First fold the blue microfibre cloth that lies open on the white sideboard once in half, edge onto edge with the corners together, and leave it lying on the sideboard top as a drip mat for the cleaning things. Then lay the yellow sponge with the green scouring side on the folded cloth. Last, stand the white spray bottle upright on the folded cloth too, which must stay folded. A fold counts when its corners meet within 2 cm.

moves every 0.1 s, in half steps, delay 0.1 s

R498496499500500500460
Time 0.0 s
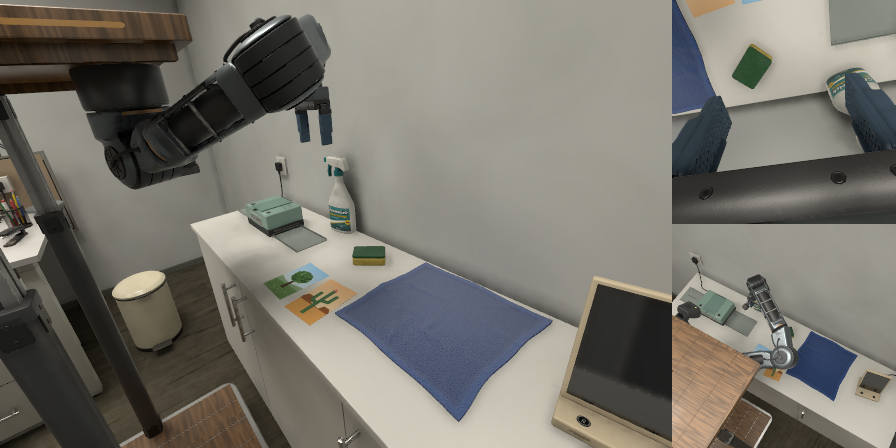C524 R483533458499600500440499580094e480492370

R504502484500500500460
R511512459500500500460
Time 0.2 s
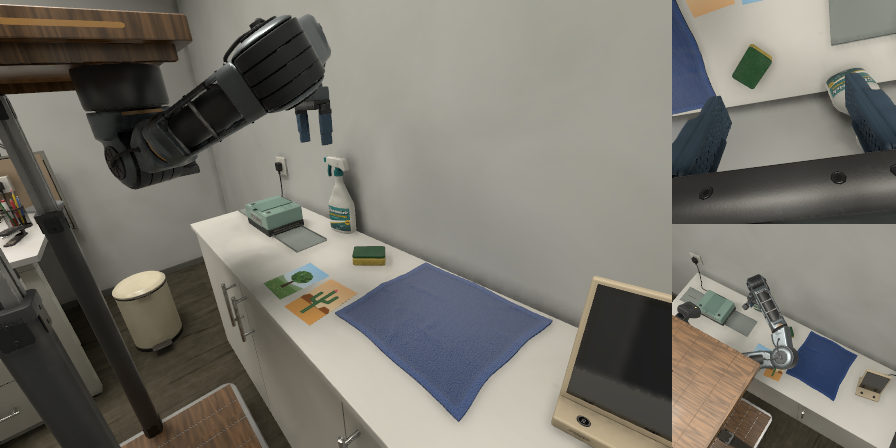C524 R483533458499600500440499580094e480492370

R522524428
R530532408e458534417
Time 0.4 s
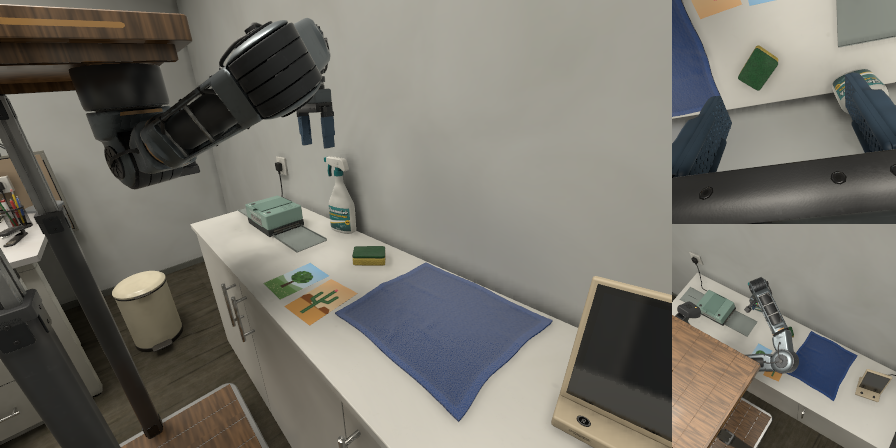C524 R484534454499600500440499580094e479494366

R534536399498502499460e441510413
R534536394498502499460e435512414
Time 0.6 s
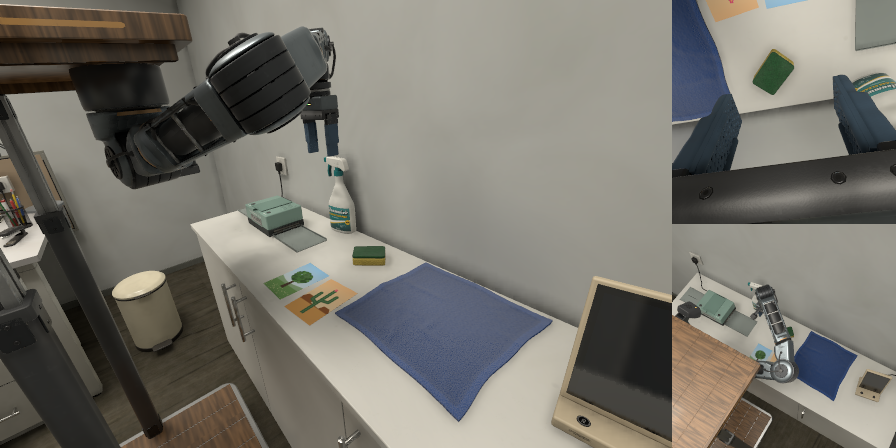C524 R489539442499600501440499580072e475498358

R533536396500500500463e440528423
R534536394500500500500
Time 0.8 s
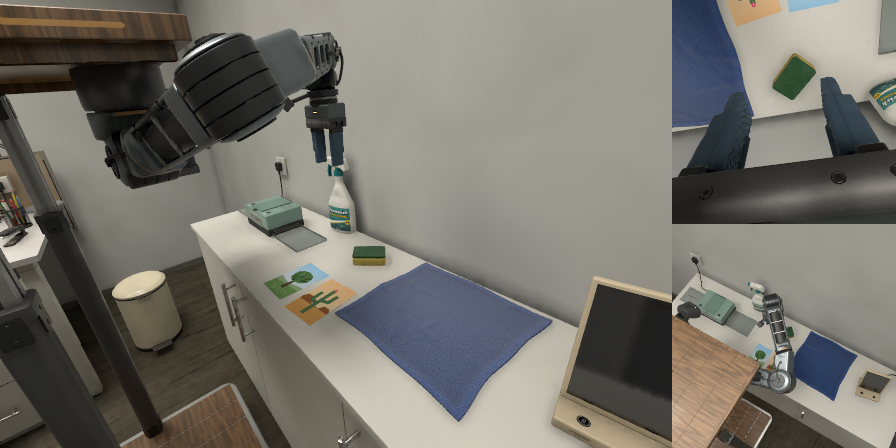C524 R492543431499600500440499580054e468499348

R536536395e437520438
R536536395e434502445
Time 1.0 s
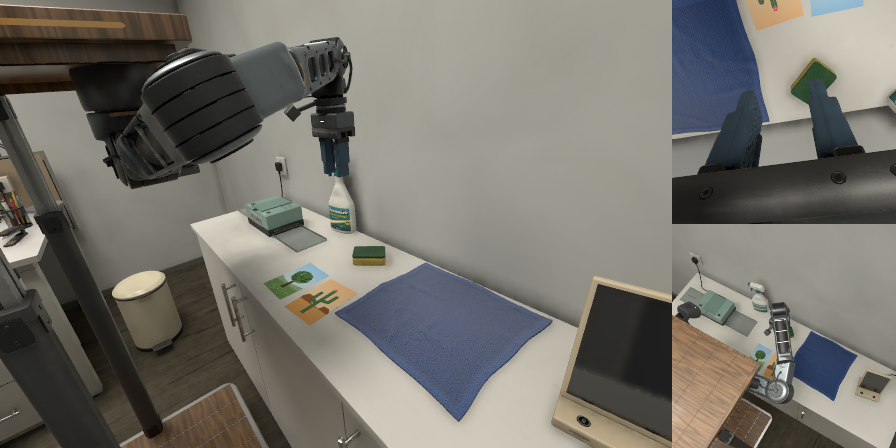C524 R496547420499600501440499580036e462503341

R534534394e439510452
R533536396
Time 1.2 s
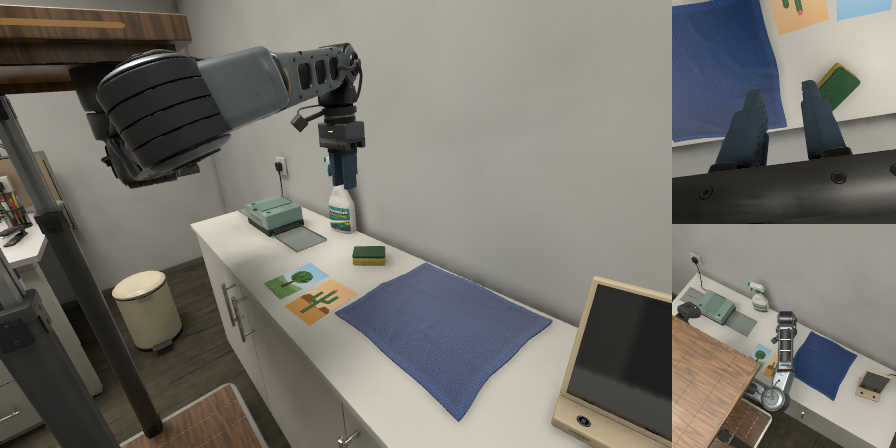C524 R501552409499600501440499580030e455504334

R533536396498502499500
R533534396e456534467
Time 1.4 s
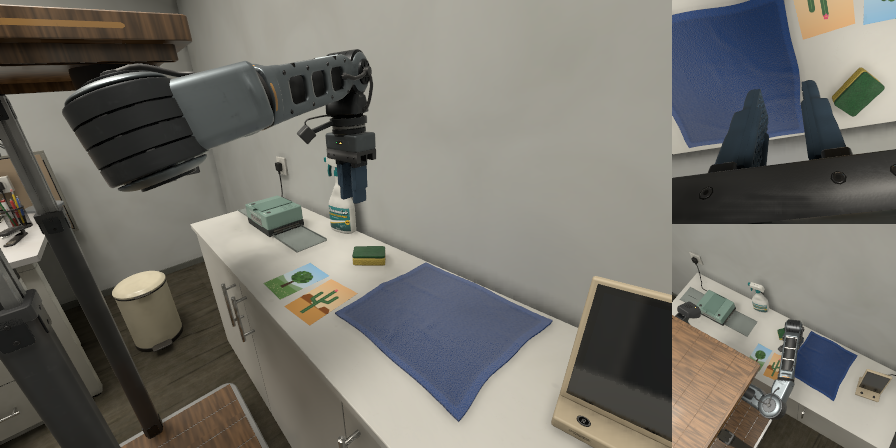C524 R505556398499600501440499580030e450507330

R534536394e461528474
R534536394e466528479
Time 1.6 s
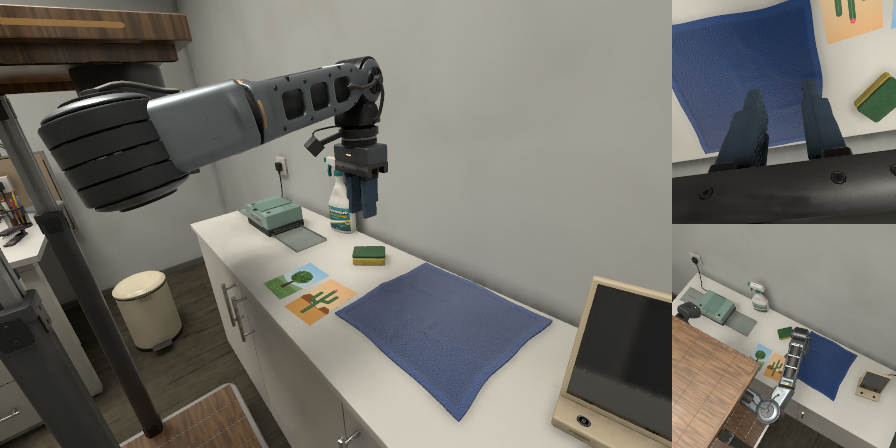C524 R509560387499600500441499581030e445511326

R535534397e469530480
R535534397e476524486
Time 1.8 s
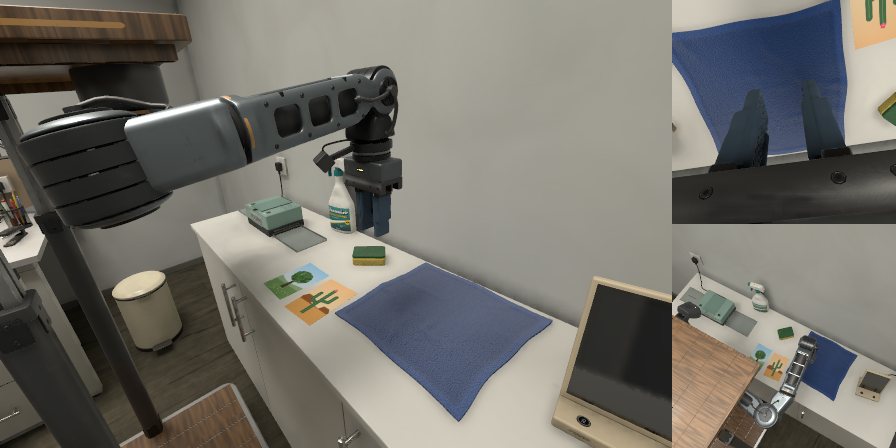C524 R512563379499600500441499581030e441514324

R533536396
R535536397499502497500
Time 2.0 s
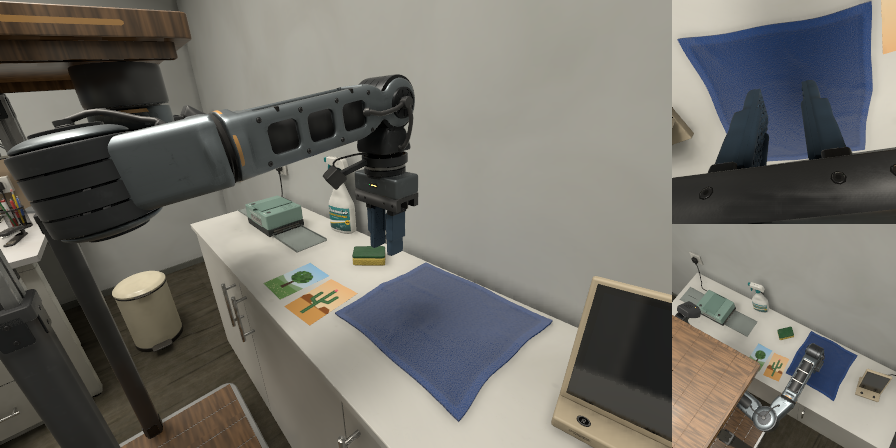C524 R517569365499600500441499581030e439517322

R533528407
R526524424e496510498
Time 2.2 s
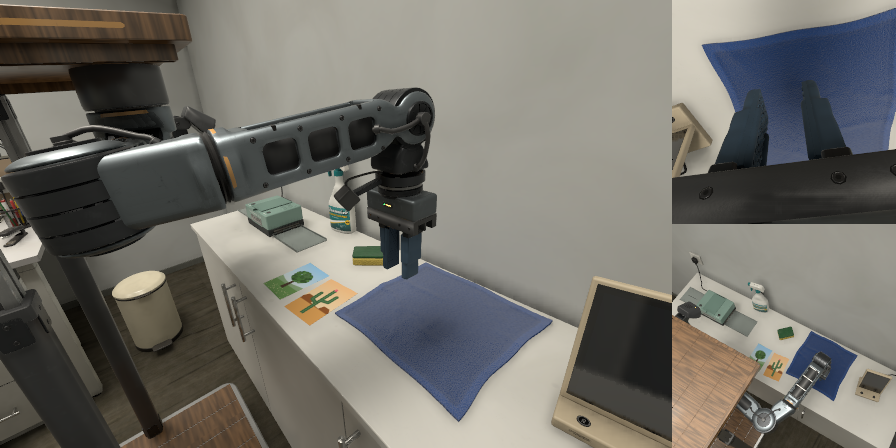C524 R520573354500600500441500581030e437520321

R515516452
R505502480
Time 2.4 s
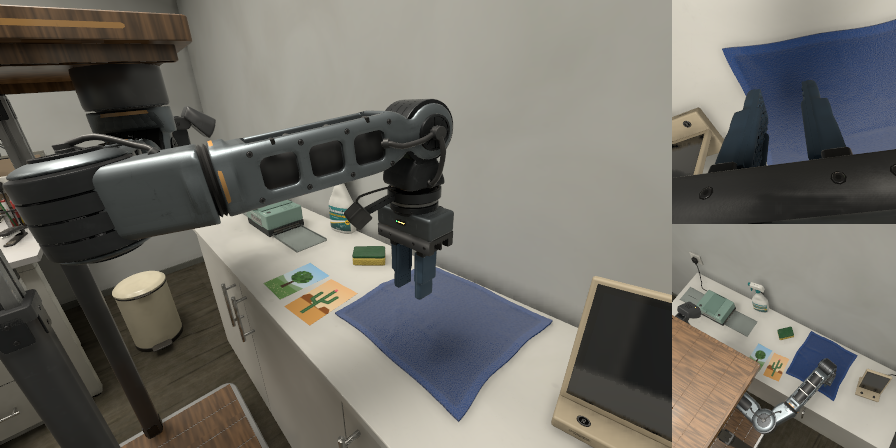C524 R523576347500600500442500581030e437522321

hold
hold
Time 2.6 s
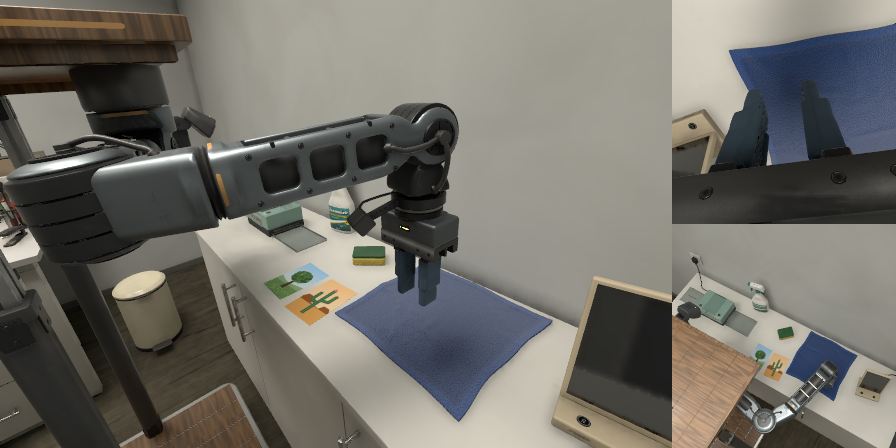C524 R524576345500600500442500581030e437522321

R497496501500500500500
R497496501
R500502500
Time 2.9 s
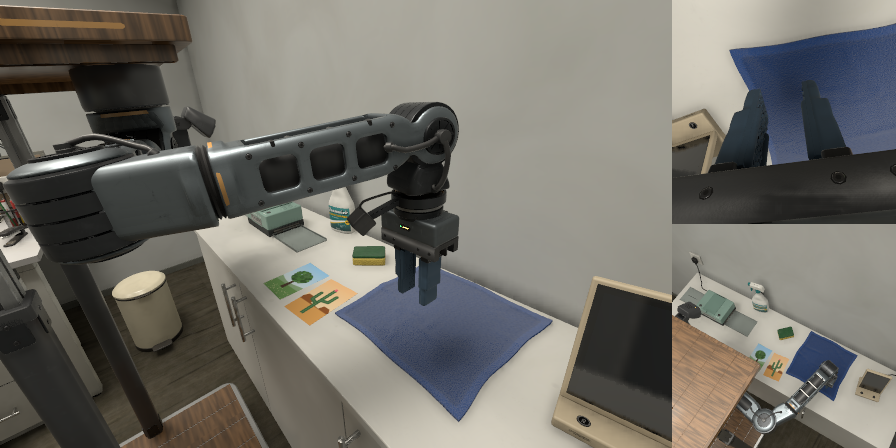C524 R524576345500600500442500581030e437522321

R506522492
R513546482
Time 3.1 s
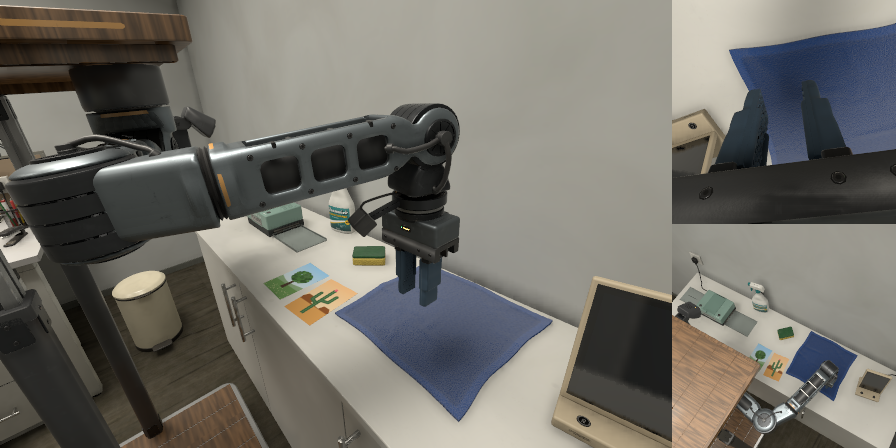C524 R524577345500600500441500581030e437522321

R520570472
R523586467e515548510
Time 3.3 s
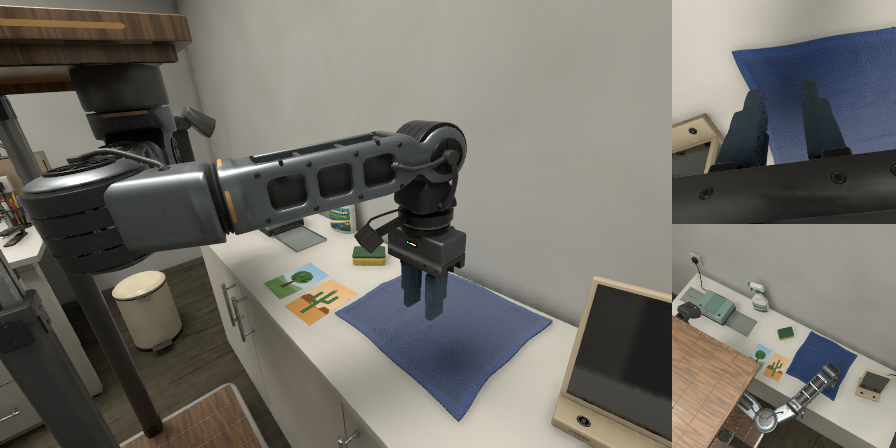C524 R526583343500600500441500581030e438525321

R527592464e516546512
R527594464500502500500e525548517
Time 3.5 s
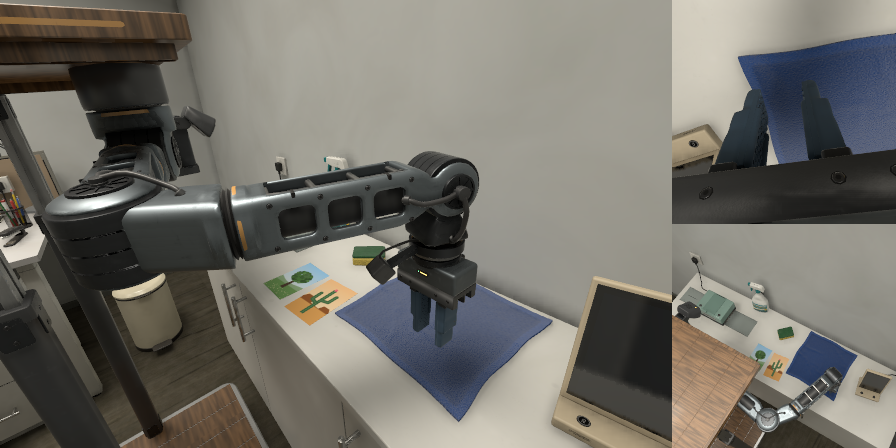C524 R529593339499600500441499581030e440531322

R525594468e524550519
R522590473e522548520
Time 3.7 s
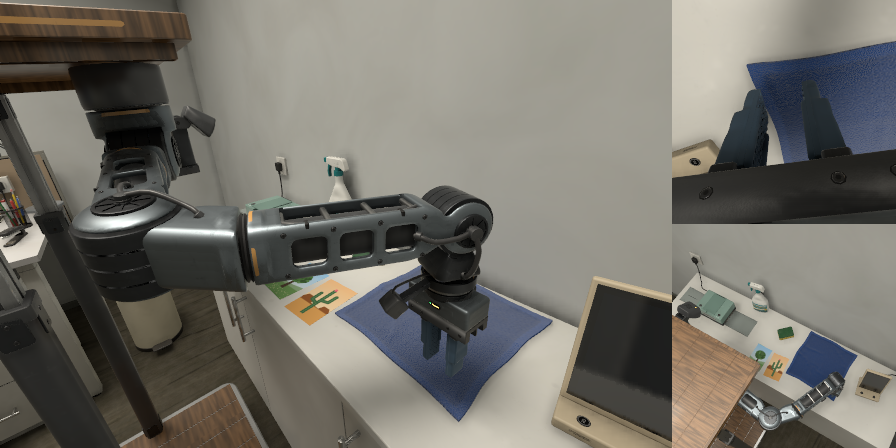C524 R532604336499600501442499582030e442535324

R513572482e513538515
R506556492499500497500e508530511
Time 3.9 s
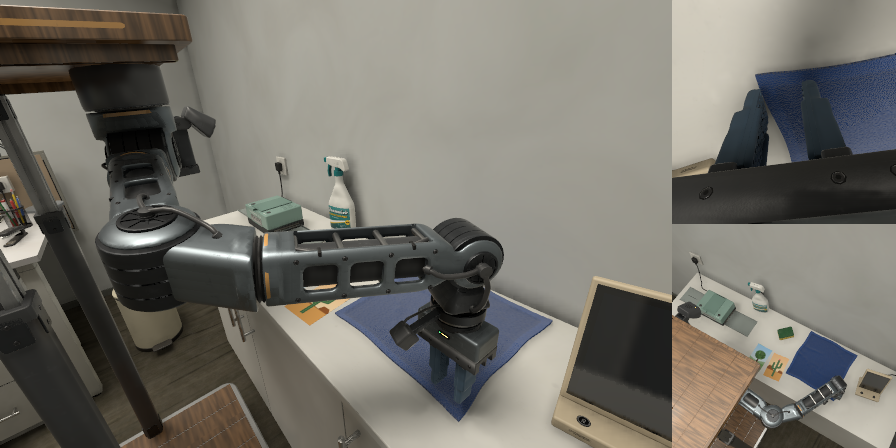C524 R534613333499600501442499582030e445541326

R500534496
R499520497
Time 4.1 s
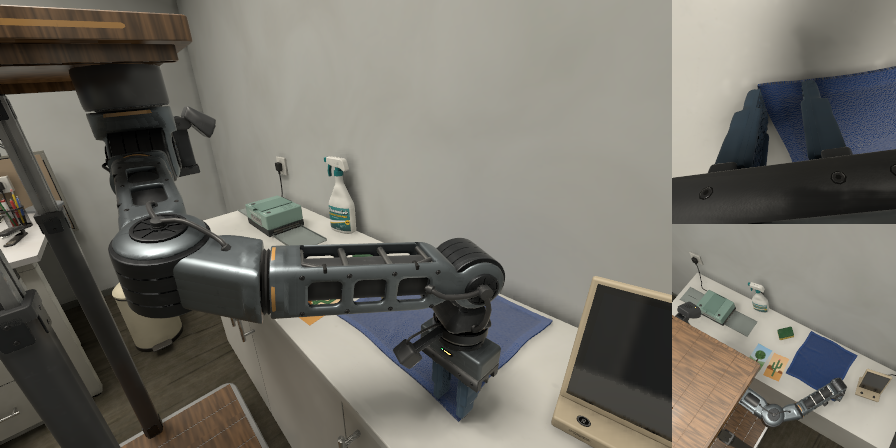C524 R535618333499600500442499582030e446544328

R497508501
hold
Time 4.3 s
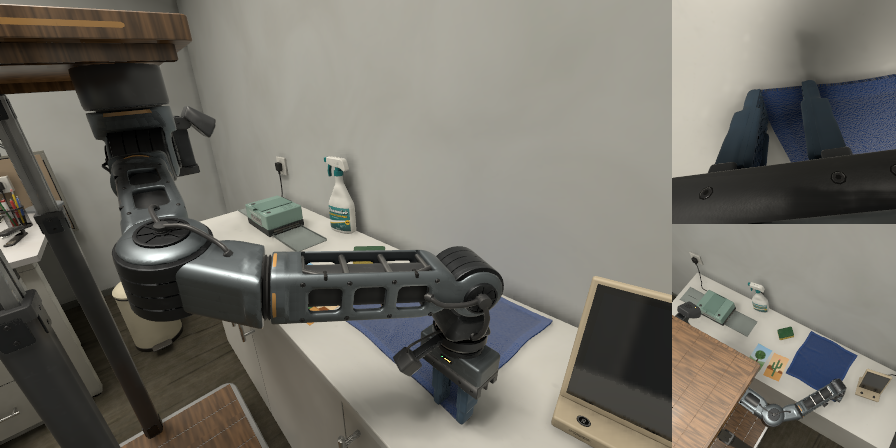C524 R535621332500600500442500582030e446546328

hold
R497502501
R497504501
R497504501
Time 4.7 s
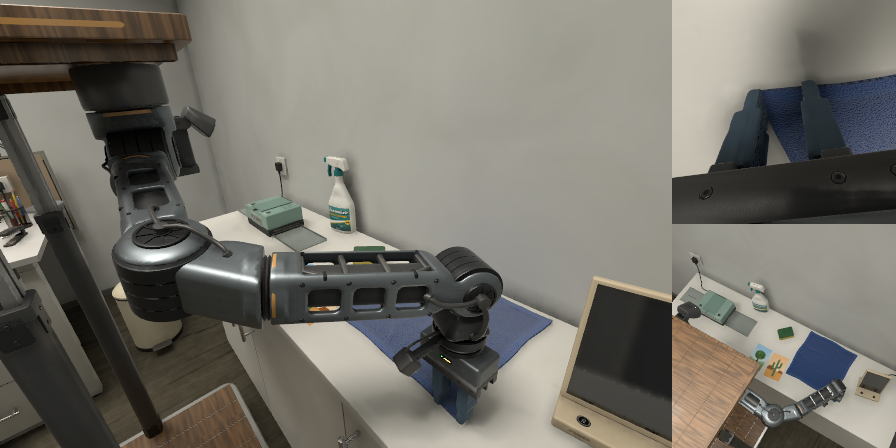C524 R535621332500600500442500582030e446546328

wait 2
R495502506500500500490
R490500511500500500490
R488500514500500500490
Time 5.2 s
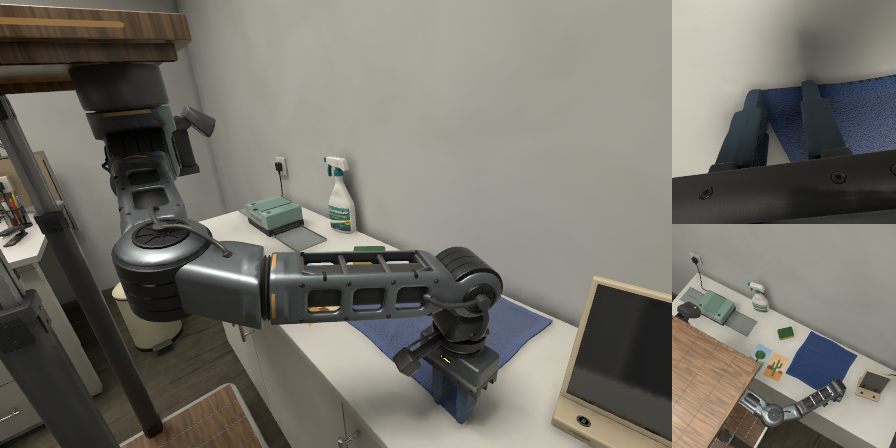C524 R535621332500600500442500582030e446546328

R487500513
R491500509500500500490
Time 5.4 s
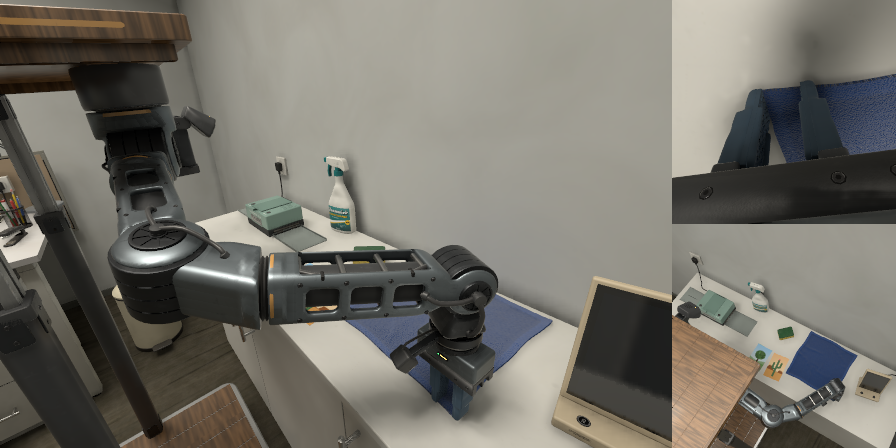C524 R534621334500600500442500582028e445546328

R496500504500500500490
R497500501500500500493
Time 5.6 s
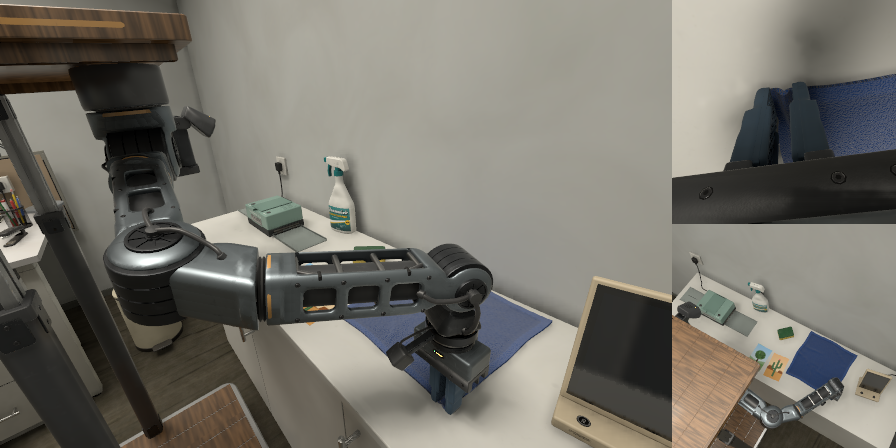C524 R533621335500600500442500582014e444546327

R496494503500500500495
R491470509
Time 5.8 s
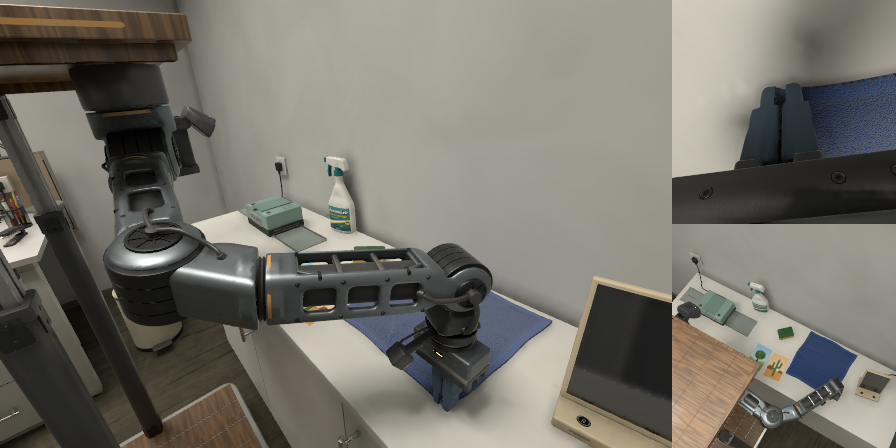C524 R533621335500600500442500582007e444546327

R484442519
R473420531e478460480
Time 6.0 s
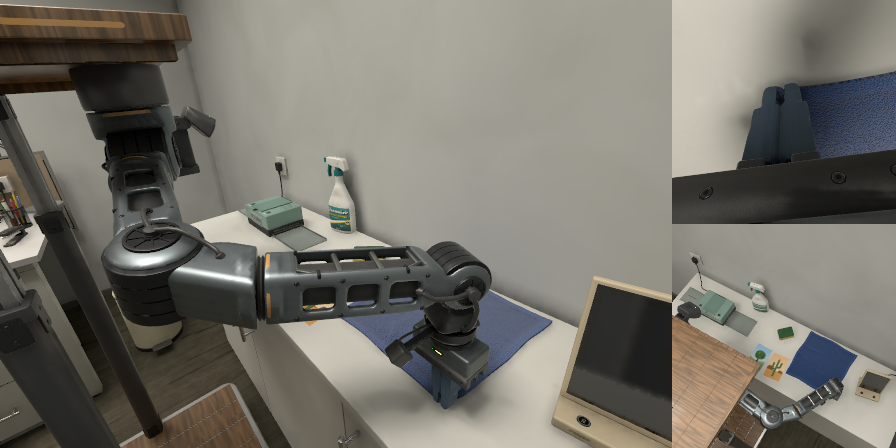C524 R532619336500600501442500582004e443545327

R464416545e475454479
R457422559499500502500e478460482
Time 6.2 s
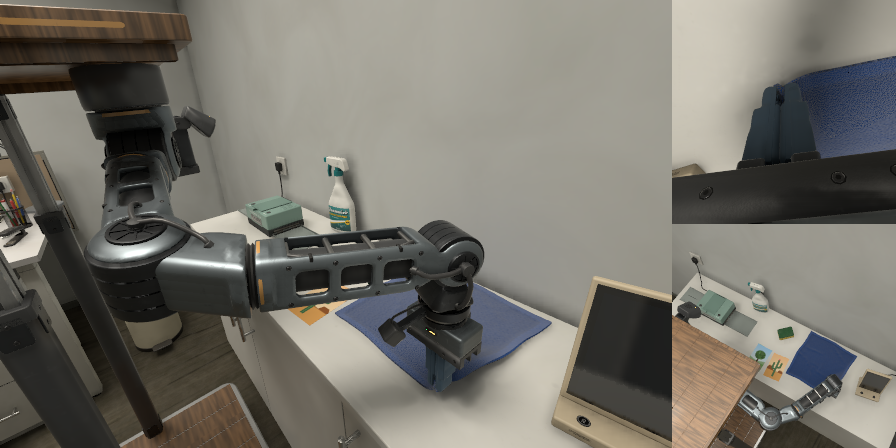C524 R530611339500600500442500582004e441542325

R449434566e477468484
R446448574e478476487
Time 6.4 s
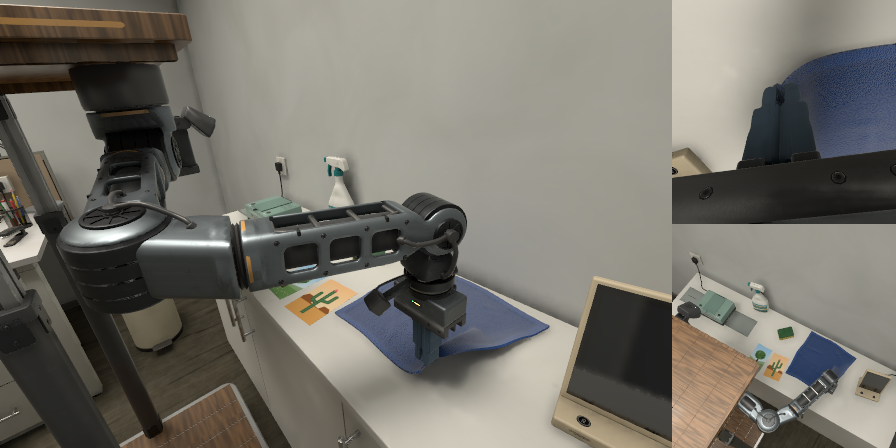C524 R526603345500600500442500582004e439537323

R441462578
R441478583
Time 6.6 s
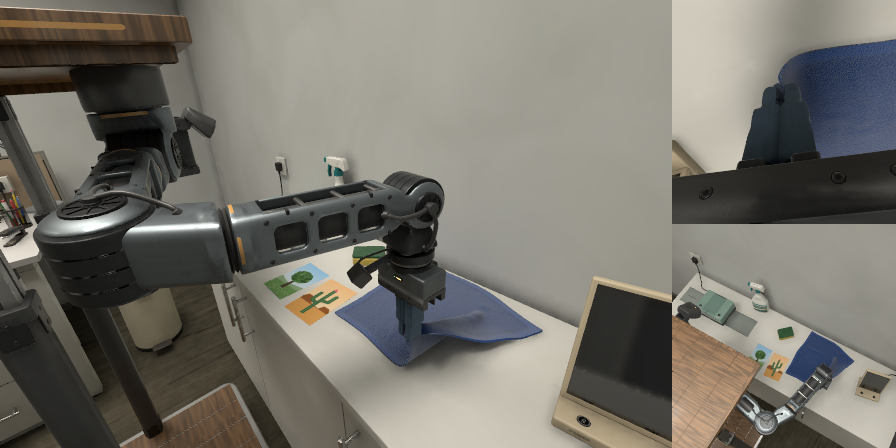C524 R522599350500600500442500582004e436534321

R438492585
R438510585e490512497
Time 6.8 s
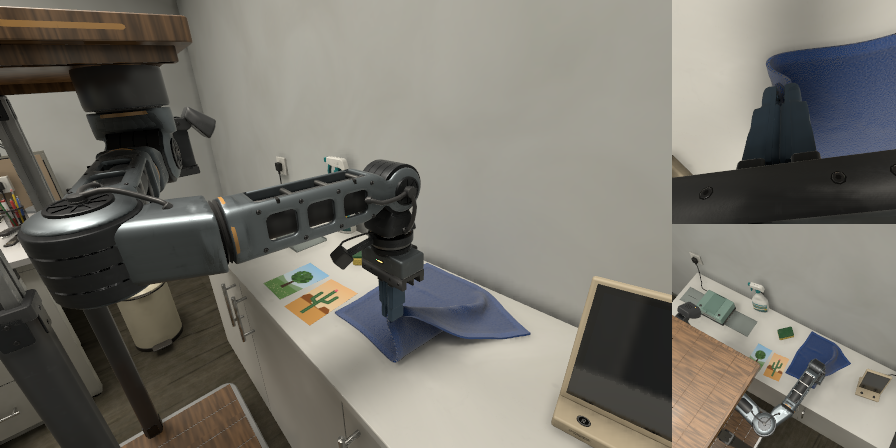C524 R515595360500600500442500582004e434534320

R440526580e494516499
R446542574
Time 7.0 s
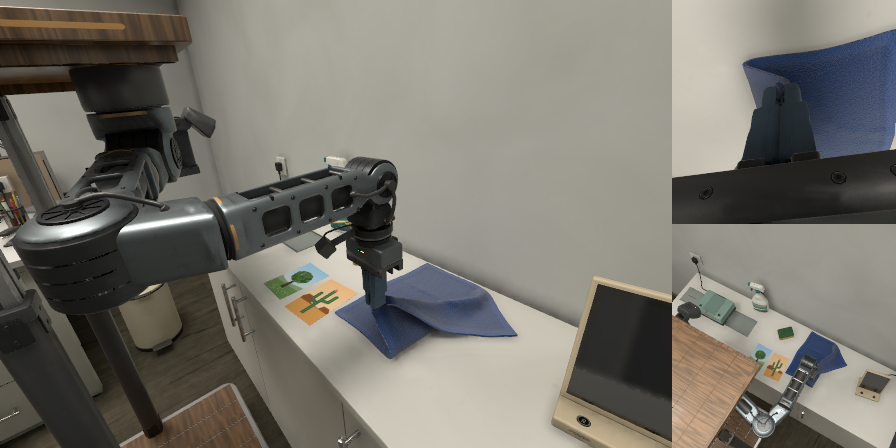C524 R508596369500600500442500582004e433535320

R451554567
R459566556
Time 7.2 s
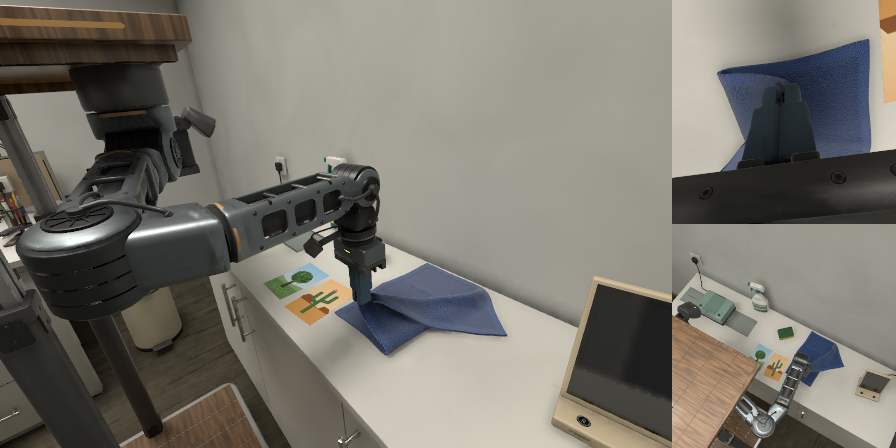C524 R502600377500600500442500582004e433538320

R467570544500500500500
R477562529
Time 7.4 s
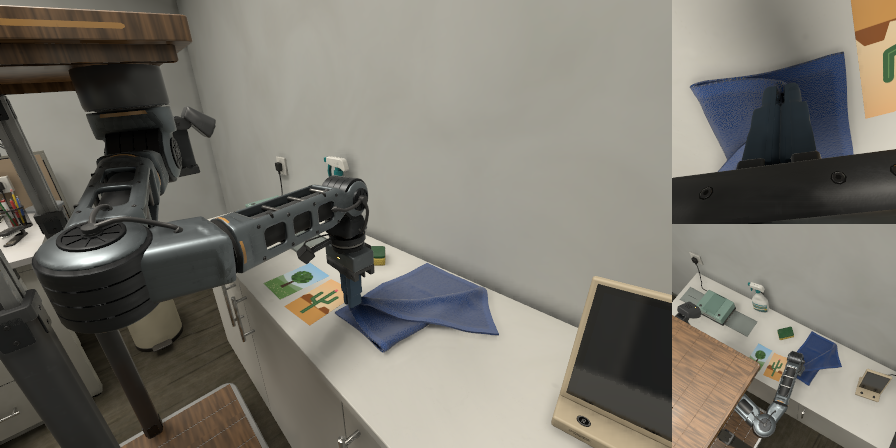C524 R498607383500600500442500582004e433543321

R485544517
R492522507
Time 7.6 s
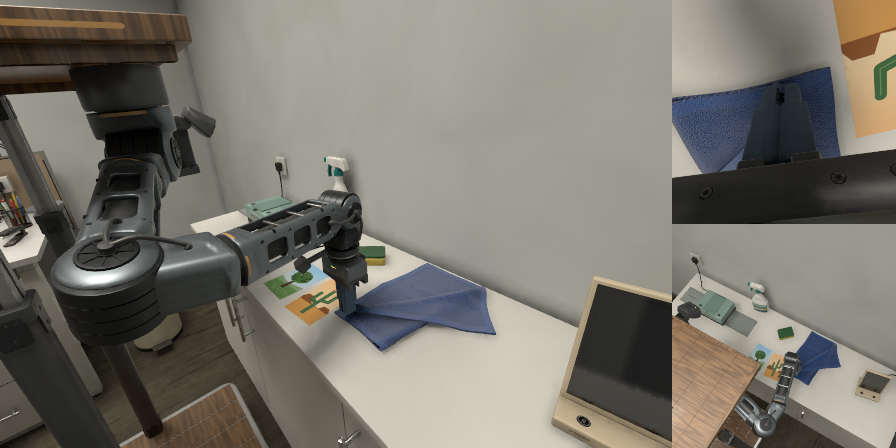C524 R495615387500600500442500582004e433548322

hold
hold
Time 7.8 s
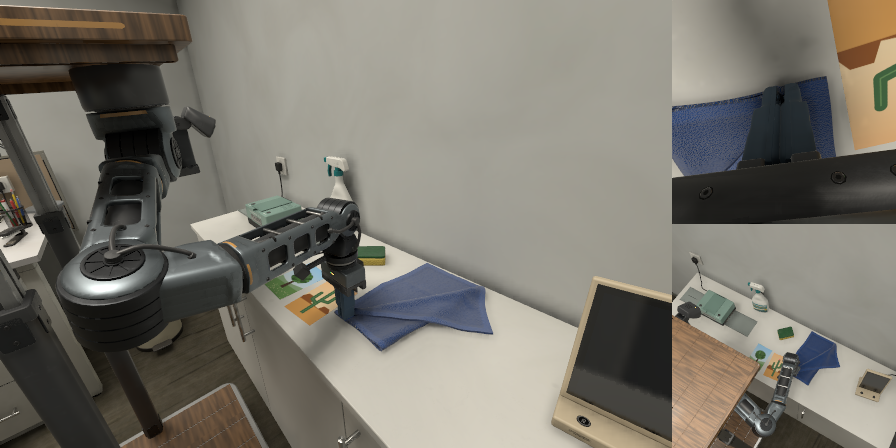C524 R495618388500600500442500582004e433550323

hold
R498498499500500500526
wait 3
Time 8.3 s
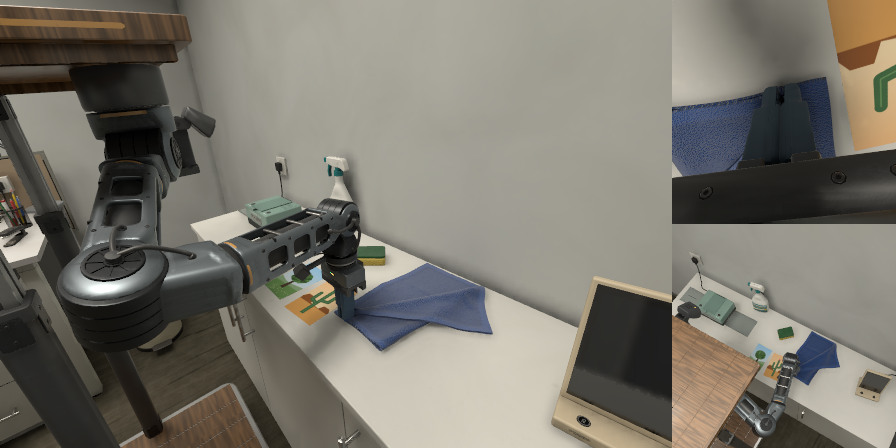C524 R495618388500600500442500582004e433551323

hold
hold
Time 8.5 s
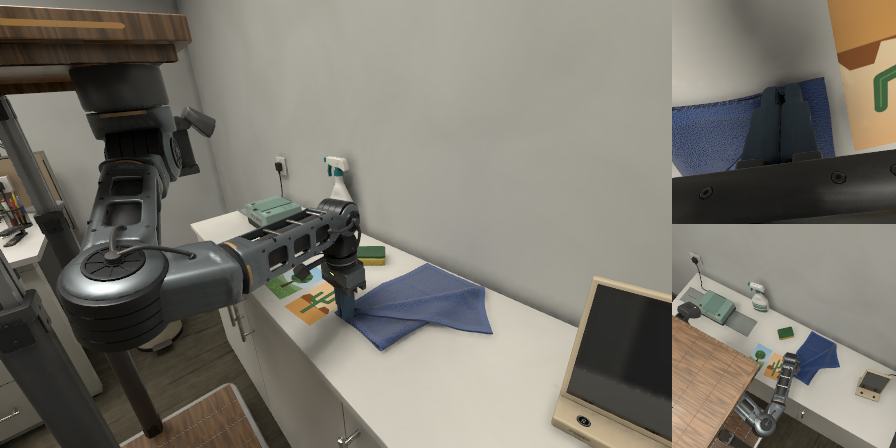C524 R495618388500600500442500582010e433551323

hold
hold
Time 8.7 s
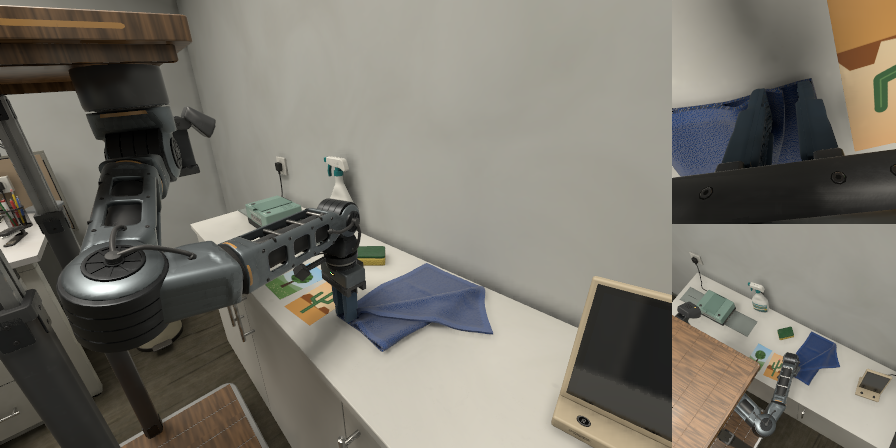C524 R495618388500600500442500582028e433551323

R497480501e504484497
R496452503
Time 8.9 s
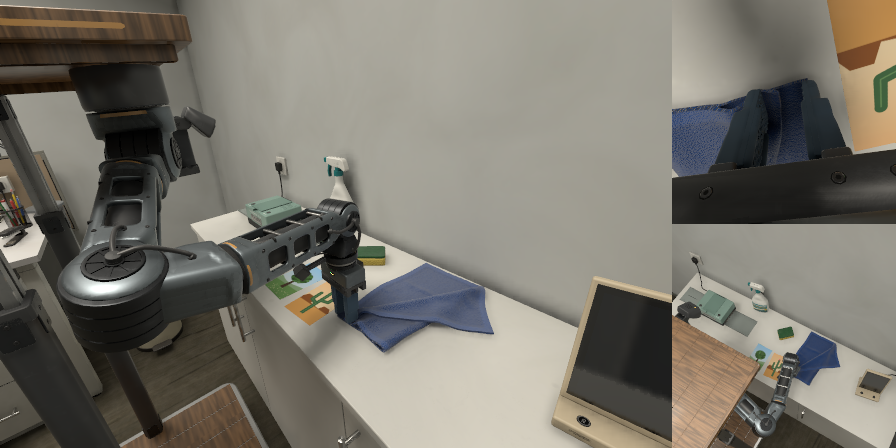C524 R495618388500600500442500582030e433551323

R511430501500504500500
R538424496500514500500
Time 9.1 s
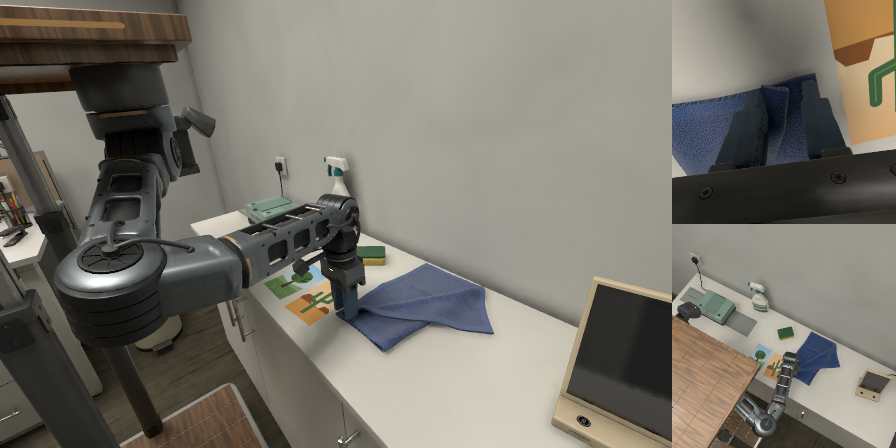C524 R495614388500600500442500582031e433547322

R569438487500524500500
R595462480501532498500e554478522
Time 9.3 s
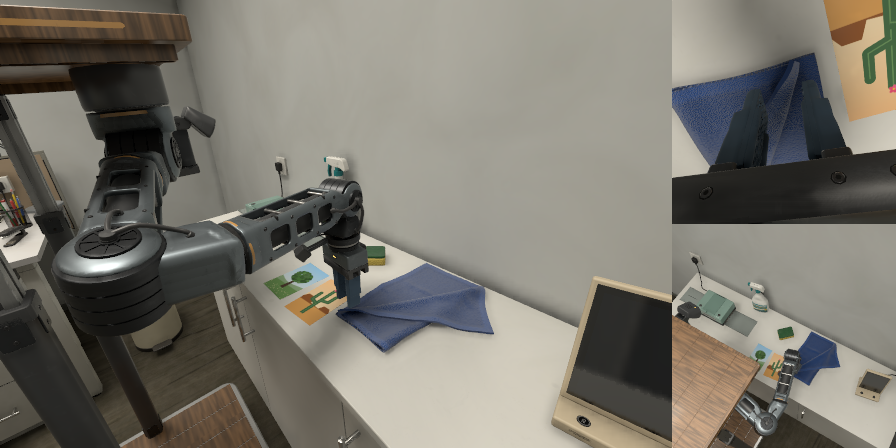C524 R497608388500600500444500583031e436544322

R608482475501536498500e561486530
R613488474501538498500e565492536
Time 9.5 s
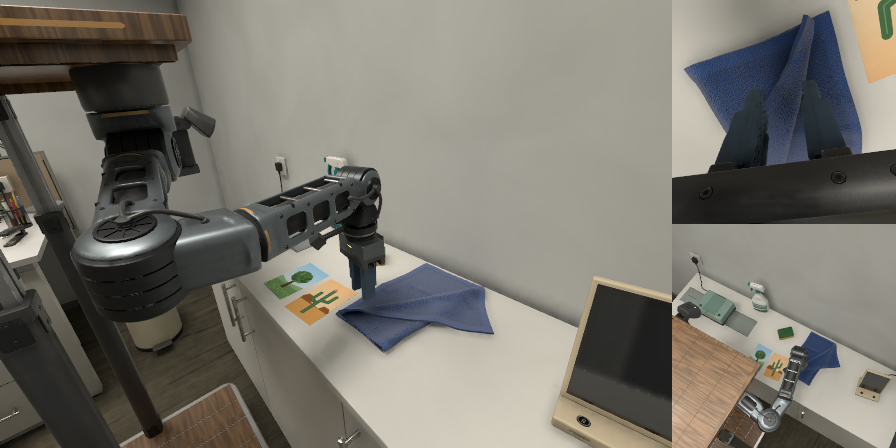C524 R508602386500600500456500590031e442541325

R613488475501538498500e568496543
R615490474500538500500e567490544
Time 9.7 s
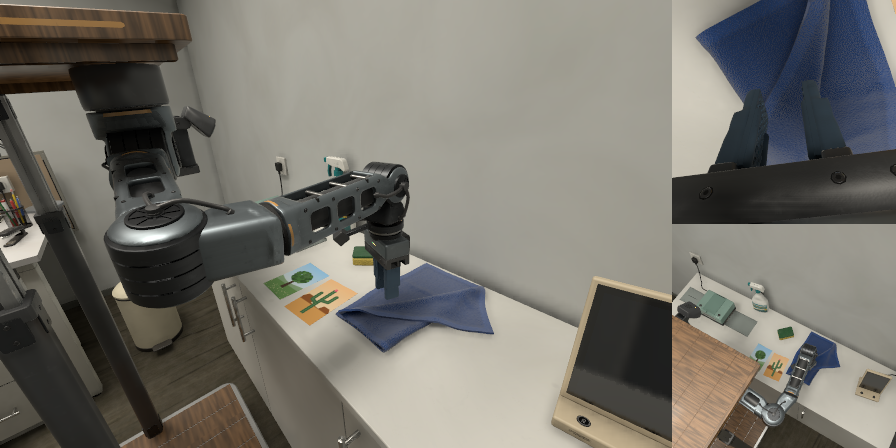C524 R520601383500600500468500595031e448540328

R613490475499538497500
R613488474499538497500
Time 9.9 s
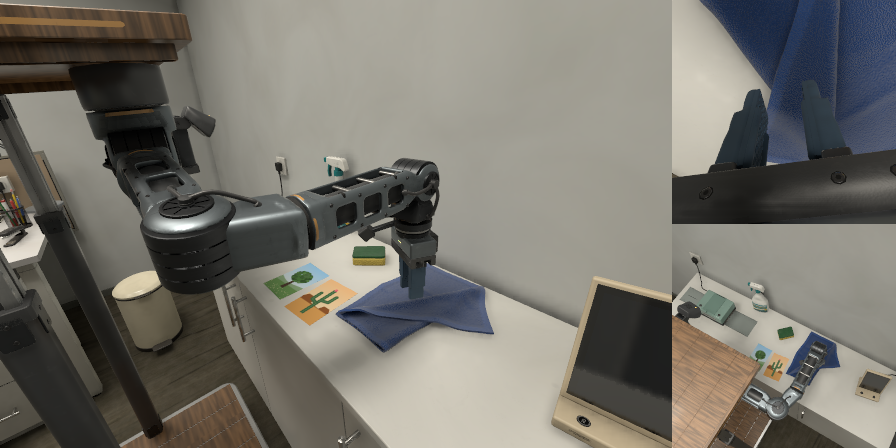C524 R532600381499600501482499598031e456539333

R605488476499536497500
R588490481499530497500
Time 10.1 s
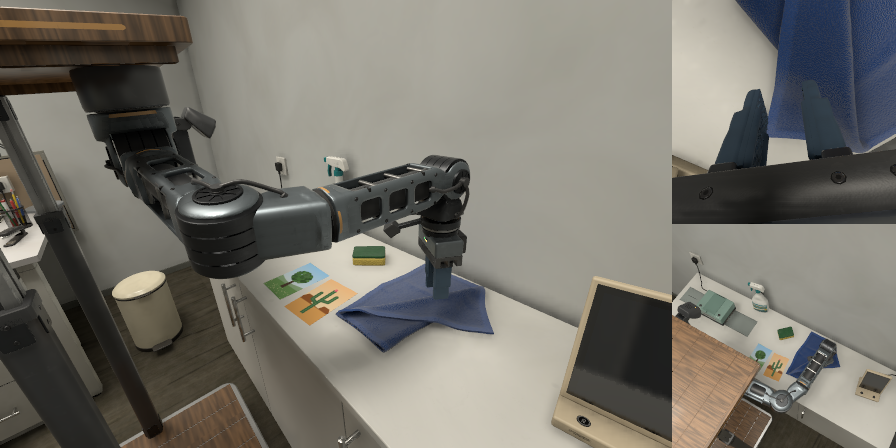C524 R541600379499600500492499600031e463539339

R558492486499520497500
R526496493
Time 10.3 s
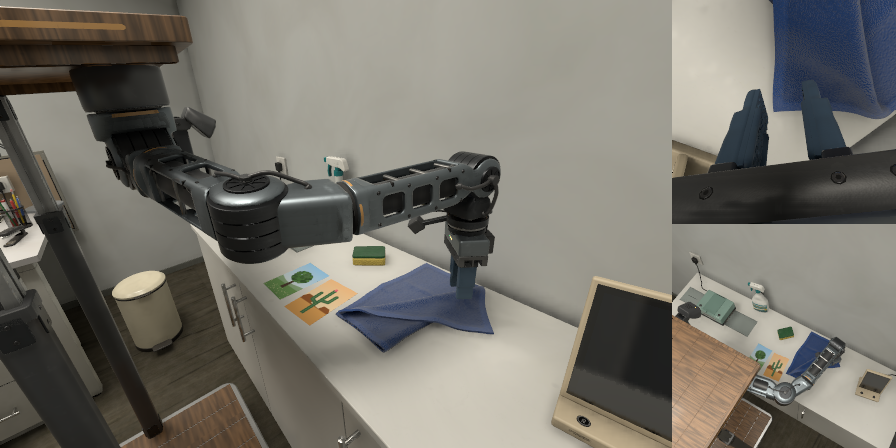C524 R554599376499600501507499600031e469538346

hold
R498498499
